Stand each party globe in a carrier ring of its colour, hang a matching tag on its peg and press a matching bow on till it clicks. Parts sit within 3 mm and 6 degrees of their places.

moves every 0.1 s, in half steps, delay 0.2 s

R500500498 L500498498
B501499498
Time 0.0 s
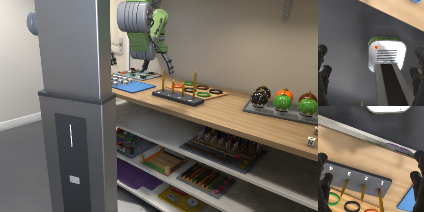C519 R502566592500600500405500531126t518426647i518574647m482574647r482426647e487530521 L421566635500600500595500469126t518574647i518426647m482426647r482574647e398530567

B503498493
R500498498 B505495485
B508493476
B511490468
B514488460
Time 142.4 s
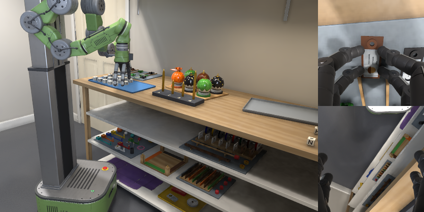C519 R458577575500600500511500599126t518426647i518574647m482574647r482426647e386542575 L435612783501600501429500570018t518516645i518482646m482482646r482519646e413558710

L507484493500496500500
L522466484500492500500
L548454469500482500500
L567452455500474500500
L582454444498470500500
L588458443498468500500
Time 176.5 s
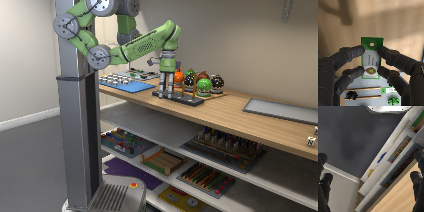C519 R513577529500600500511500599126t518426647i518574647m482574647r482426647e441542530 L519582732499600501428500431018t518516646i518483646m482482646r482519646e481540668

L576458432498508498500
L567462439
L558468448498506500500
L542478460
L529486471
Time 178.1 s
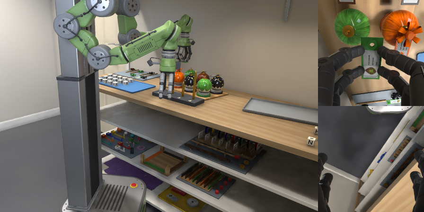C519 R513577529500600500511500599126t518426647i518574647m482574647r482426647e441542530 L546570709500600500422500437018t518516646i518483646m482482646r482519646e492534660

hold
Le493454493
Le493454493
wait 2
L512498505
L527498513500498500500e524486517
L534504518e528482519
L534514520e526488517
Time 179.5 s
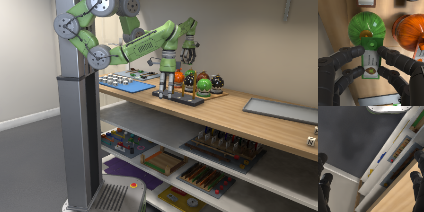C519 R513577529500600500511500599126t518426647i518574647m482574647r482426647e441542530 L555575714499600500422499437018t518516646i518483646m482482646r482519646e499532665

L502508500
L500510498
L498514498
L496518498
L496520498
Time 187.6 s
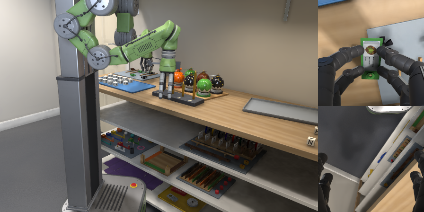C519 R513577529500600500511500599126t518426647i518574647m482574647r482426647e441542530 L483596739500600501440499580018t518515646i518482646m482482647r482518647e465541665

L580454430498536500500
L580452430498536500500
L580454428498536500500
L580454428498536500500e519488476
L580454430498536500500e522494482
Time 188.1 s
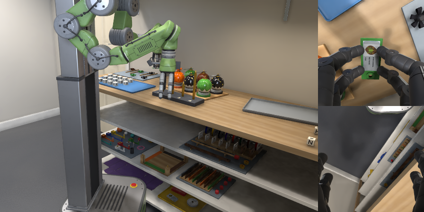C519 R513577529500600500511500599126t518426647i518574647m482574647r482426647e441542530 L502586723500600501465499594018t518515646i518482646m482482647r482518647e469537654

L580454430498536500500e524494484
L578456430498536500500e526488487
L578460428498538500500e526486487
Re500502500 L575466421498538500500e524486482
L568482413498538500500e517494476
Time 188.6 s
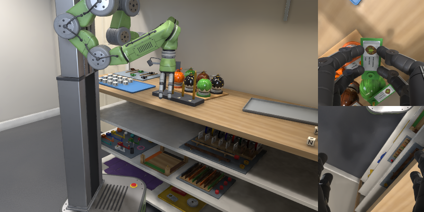C519 R513577529500600500511500599126t518426647i518574647m482574647r482426647e441542530 L524573703500600501499499600018t518515646i518482646m482482647r482518647e475535649

Re500502500 L558494404498536498500e509498469
L553502399498536498500e506506466
L549500399500536500500e509512471
L549502399500536500500e513510473
L549502399498536500500
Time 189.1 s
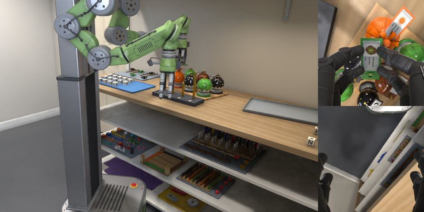C519 R513577529500600500511500599126t518426647i518574647m482574647r482426647e441543530 L541571680500600500532500595018t518515646i518482646m482482647r482518647e479533642

L549502397498536500500
L547502396498534498500
L547502400498534498500
L544502406498534498500
L539502416498530500500
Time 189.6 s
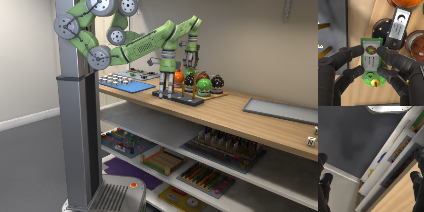C519 R513577529500600500511500599126t518426647i518574647m482574647r482426647e441543530 L554571653500600501560500580018t518515646i518482646m482482647r482518647e483535635

L532504429498524500500
L524504448498518500500
L516506463498514498500
L508504481e507500495
L501506494e498496498
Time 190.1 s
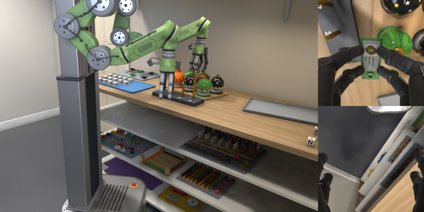C519 R513577529500600500511500599126t518426647i518574647m482574647r482426647e441543530 L563573635499600500577501564018t518515646i518482646m482482647r482518647e490535630

L498506500
L498506502
hold
hold
hold
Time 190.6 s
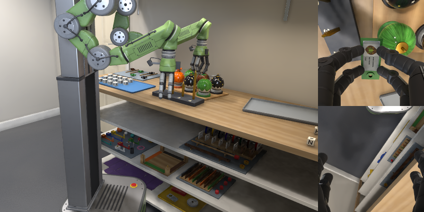C519 R513577529500600500511500599126t518426647i518574647m482574647r482426647e441543530 L564574633500600500578500563018t518515646i518482646m482482647r482518647e490535629

hold
hold
L496498500
hold
L496500500
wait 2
L506498523
L513498546
L518500558
L518502558
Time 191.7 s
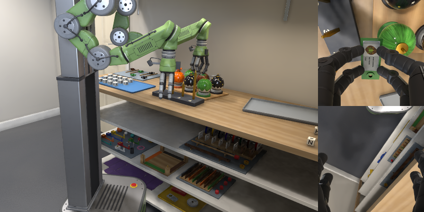C519 R513577529500600500511500599126t518426647i518574647m482574647r482426647e441543530 L564575634500600500578500563018t518515646i518482646m482482647r482518647e490535630

L517506552
L514506542
L507508529
L504506519
L501508510
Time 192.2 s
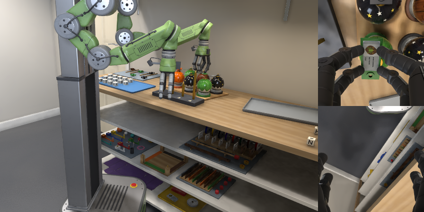C519 R513577529500600500511500599126t518426647i518574647m482574647r482426647e441543530 L569576648500600499578501563018t518515646i518482646m482482647r482518647e496534635

L500508504
L498510500
L498514500
L498520498
L498522500
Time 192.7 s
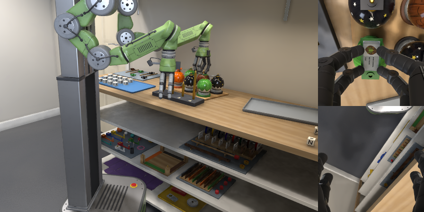C519 R513577529500600500511500599126t518426647i518574647m482574647r482426647e441543530 L570578651500600500578500563018t518515646i518482646m482482647r482518647e497535636

L498514500
L498504500
hold
hold
Lt500494498i500512496m500513495r500486495
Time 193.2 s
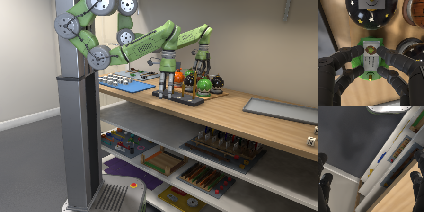C519 R513577529500600500511500599126t518426647i518574647m482574647r482426647e441543530 L570583651500600500578500563018t518515646i518482646m482482647r482518647e496538636

Lt500500499i500505498m500505497r500494497
Lt500506500i500497500m500497499r500503499
Lt500508501i500494500m500494500r500506500
Lt500507501i500493501m500493501r500506500
Lr500504500
Li500498500m500498500
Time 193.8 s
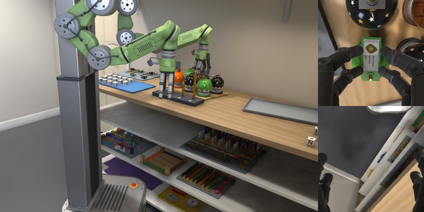C519 R513577529500600500511500599126t518426647i518574647m482574647r482426647e441543530 L570583651500600500578500563027t518522646i518479646m482479646r482522647e496538636

hold
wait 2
L487482511500496500500t500506500i500495500m500495500r500506500
L473468525500490500500t500511500i500489500m500489500r500511500
L453462547500484500500t500510500r500510500
L435468566500478500500
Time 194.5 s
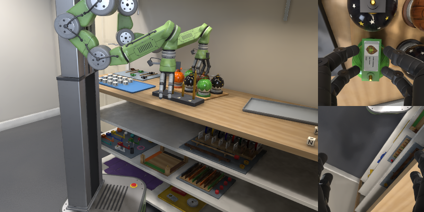C519 R513577529500600500511500599126t518426647i518574647m482574647r482426647e441543530 L569580652500600500577500564039t518528647i518473647m482473647r482527646e496537636

L423476578500474500500
L421482582500472502500
L421484584500472502500
L421484582500472502500
L419484582502470502500
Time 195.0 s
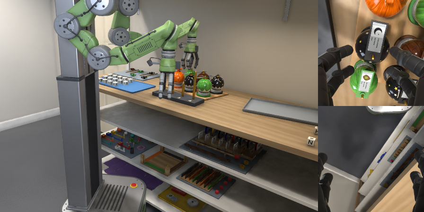C519 R513577529500600500511500599126t518426647i518574647m482574647r482426647e441543530 L552574670501600499562500579054t518535647i518465647m482465647r482535646e485535640

L419486582502472502500
L419494584500472502500e476506520
L421504582500472502500
L423518582502472500500
L423530578502472500500
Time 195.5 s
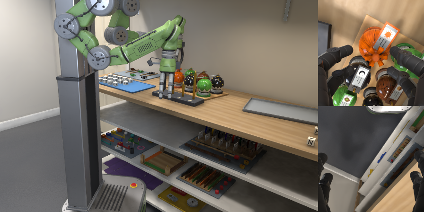C519 R513577529500600500511500599126t518426647i518574647m482574647r482426647e441543530 L534571690500600499542500591054t518535647i518465647m482465647r482535646e477534644

L423538578502472502500
L424538576502474502500
L426536577502474500500
L424538576502474500500
L423538578502474500500e486512537
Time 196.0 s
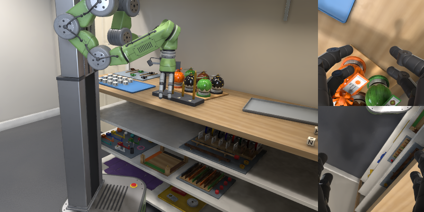C519 R513577529500600500511500599126t518426647i518574647m482574647r482426647e441543530 L512580713500600499517501599054t518535647i518465647m482465647r482535646e473540651

L426538577502474502500
L426538577502474500500
L426538577502474500500
L430536573502474500500
L437534566502476500500
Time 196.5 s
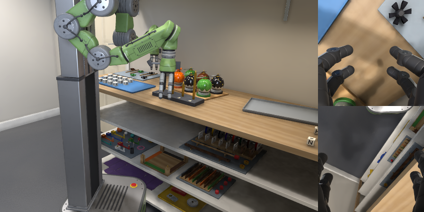C519 R513577529500600500511500599126t518426647i518574647m482574647r482426647e441543530 L493590733500600499493501600054t518535647i518465647m482465647r482535646e469543661

L451528549502482500500
L466522533502488500500
L482512516
hold
hold
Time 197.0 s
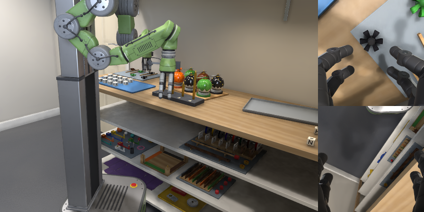C519 R513577529500600500511500599126t518426647i518574647m482574647r482426647e441543530 L480598747500600499477501597054t518535647i518465647m482465647r482535646e466544672

hold
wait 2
L500498498
L502498496
hold
hold
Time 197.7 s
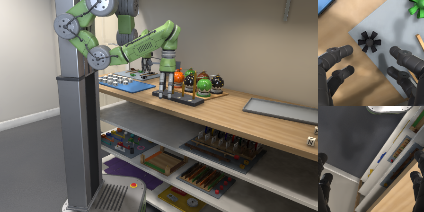C519 R513577529500600500511500599126t518426647i518574647m482574647r482426647e441543530 L480598747500600500477500597054t518535647i518465647m482465647r482535646e465545672

hold
L500514498500498500500
L502530498500496500500
L502542496
L502544496502498500500
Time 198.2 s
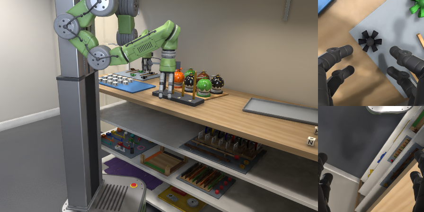C519 R513577529500600500511500599126t518426647i518574647m482574647r482426647e441543530 L481598747500600500477500597054t518535647i518465647m482465647r482535646e466545672

L502540498502498500500
L500532498t500497500i500503500m500503500r500497500
Lt500491500i500508500m500508500r500492500
Lt500488500i500512500m500512500r500488500
Lt500492500i500508500m500508500r500492500
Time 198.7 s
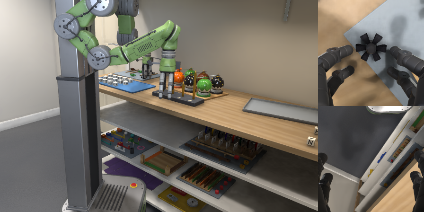C519 R513577529500600500511500599126t518426647i518574647m482574647r482426647e441543530 L481610747500600500474500597053t518535647i518465647m482465647r482535646e466549671

Lt500498499i500505498m500502499r500498499
Lt500498498i500507498m500501499r500500499
Lt500494498i500511498m500504499r500496499
L500494498t500491498m500505499r500495499
L511478493
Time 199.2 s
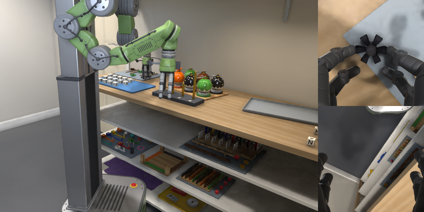C519 R513577529500600500511500599126t518426647i518574647m482574647r482426647e441543530 L481610747500600500474500597043t518530647i518470647m482475646r482525646e466549671

L526460487500498500500
L551450473500494500500
L575448460500492500500
L589450453500490500500
L596454450498490500500
